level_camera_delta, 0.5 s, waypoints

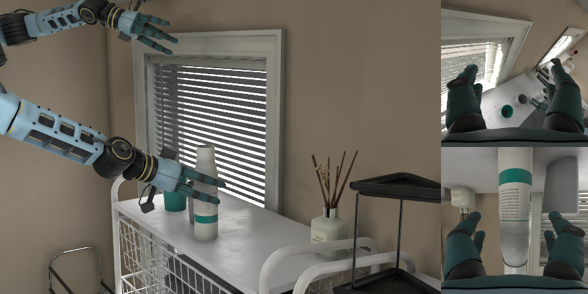R -41 312 1114, 79 40 47, -52 1 86, 107, tips 19 -61 131, 19 62 131, -19 61 131, -19 -62 131. L -144 -13 1413, 91 36 -20, -8 -32 -94, 112, tips 19 66 131, 19 -66 131, -19 -66 131, -19 66 131. Camera 1287, 0 20 98, 100 0 0

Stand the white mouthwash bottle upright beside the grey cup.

R486490491500500500499t500500500i500500500m500500500r500500500 L500500500
